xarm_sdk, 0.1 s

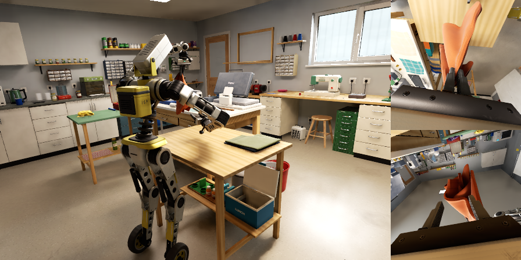R 466 -44 187, 40 87 27, -91 42 0, 60. L 496 90 491, 14 31 -94, -91 42 1, 7. Base. Camera -924 -1046 549, 78 57 -27, 58 -82 -5
right.set_servo_cartesian([466.2, -44.2, 186.6, -0.8, 74.1, 64.6])
right.set_gripper_position(464)
left.set_servo_cartesian([496.0, 90.5, 491.3, 179.7, 19.8, -114.7])
left.set_gripper_position(56)
base.move(0.0, 0.0, 0.0)

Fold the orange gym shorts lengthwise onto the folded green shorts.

right.set_servo_cartesian([465.9, -44.3, 186.9, -0.9, 74.0, 64.5])
left.set_servo_cartesian([495.5, 90.5, 491.9, 179.7, 19.9, -114.7])
left.set_gripper_position(43)
base.move(-0.6, 0.0, -0.1)
